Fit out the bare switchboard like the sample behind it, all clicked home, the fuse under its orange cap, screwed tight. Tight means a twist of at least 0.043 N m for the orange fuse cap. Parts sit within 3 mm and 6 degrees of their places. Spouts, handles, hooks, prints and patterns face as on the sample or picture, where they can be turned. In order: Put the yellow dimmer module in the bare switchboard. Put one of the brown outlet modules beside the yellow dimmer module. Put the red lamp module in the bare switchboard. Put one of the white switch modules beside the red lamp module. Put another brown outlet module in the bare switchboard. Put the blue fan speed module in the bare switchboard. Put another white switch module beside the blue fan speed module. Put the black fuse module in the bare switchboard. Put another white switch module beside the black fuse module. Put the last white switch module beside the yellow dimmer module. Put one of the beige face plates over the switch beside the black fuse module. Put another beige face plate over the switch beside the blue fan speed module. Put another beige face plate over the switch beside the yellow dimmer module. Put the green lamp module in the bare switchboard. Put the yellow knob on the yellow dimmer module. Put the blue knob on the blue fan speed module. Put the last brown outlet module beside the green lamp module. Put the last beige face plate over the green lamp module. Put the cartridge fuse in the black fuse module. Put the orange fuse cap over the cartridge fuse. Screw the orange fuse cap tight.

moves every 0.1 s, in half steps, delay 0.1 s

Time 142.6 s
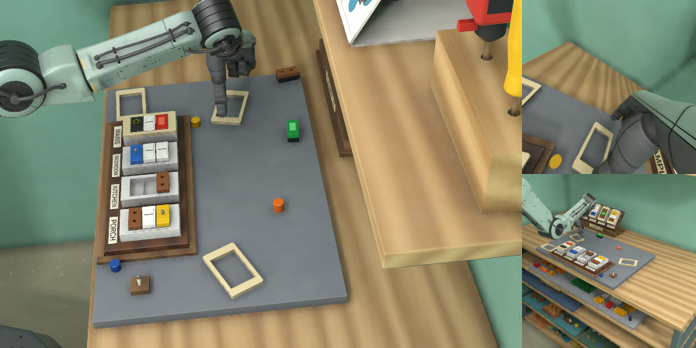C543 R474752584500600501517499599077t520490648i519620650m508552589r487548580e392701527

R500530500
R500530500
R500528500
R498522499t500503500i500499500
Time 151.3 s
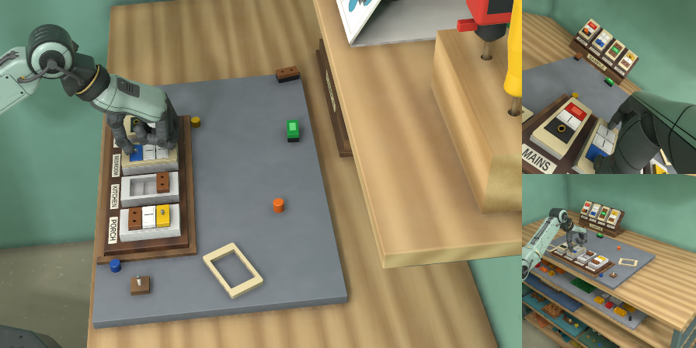C543 R439749542501600501600499509034t519519648i519592650m508552589r487548580e332721509

R498542499i500504501
Ri500505501
Rt501497501i500506501
hold
Ri500507501
R496536499t501495502i500509501
R498512495497502501500t501491502i500514501
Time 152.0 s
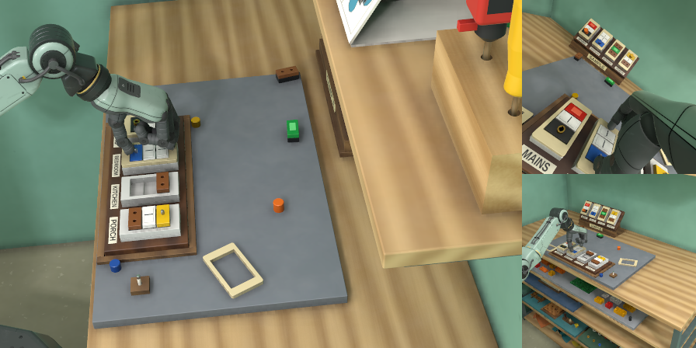C543 R439749542501600501600499509035t519518648i519592650m508552589r487548580e333721509

R506488485497508501500t501485501i500518500
R528472455498524499500t501481499i500521498
R547466426500538500500t500489499i500511499
R553480411500544500500t499493499
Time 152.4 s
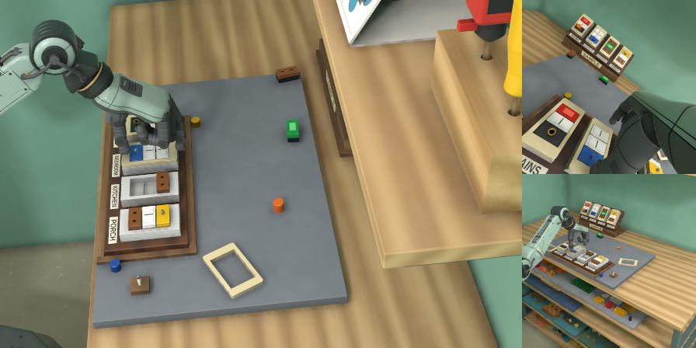C543 R442746537500600500600500501056t520506650i520609650m508552589r487548580e335721510

R556494408498546499500t499494500i500503501
R558500408498548499500t500492500i500505501
R558500407498548499500t500491500i500507500
R558500407498548499500
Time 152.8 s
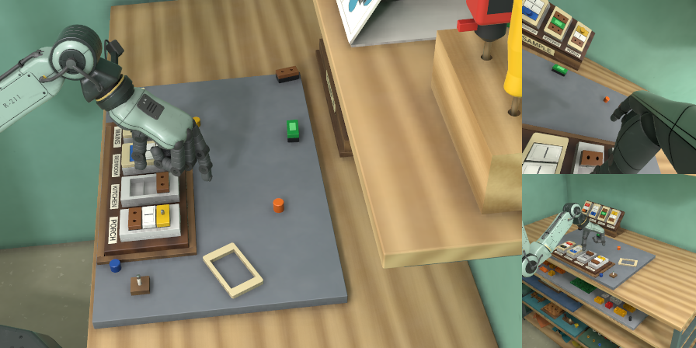C543 R453744517500600501594501467071t519495649i520618650m508552589r487548580e345720511

R558500407498548499500
R557500406498548499500
R556502408498548499500
R554510413496544499500
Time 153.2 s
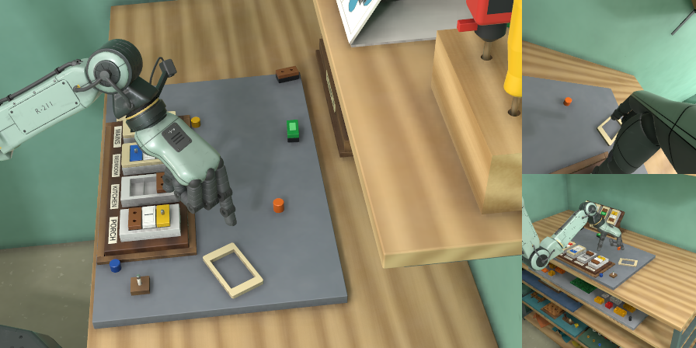C543 R466744496500600501576501435078t519490648i520621650m508552589r487548580e360718510

R548520422496540499500
R534532444498530499500
R520536469498518499500
R509522488
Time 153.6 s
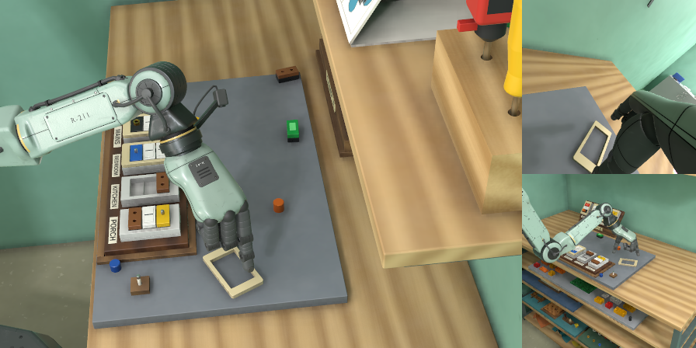C543 R476749479499600501554501416078t519490648i520621650m508552589r487548580e372713507

R501506496
hold
hold
R502512501
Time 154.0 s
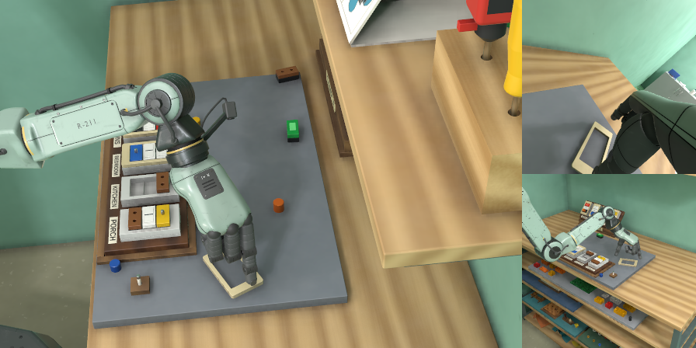C543 R477751478500600500552500414078t519490648i520621650m508552589r487548580e373713507

R501524503
R499530502
R500532500
R500528500
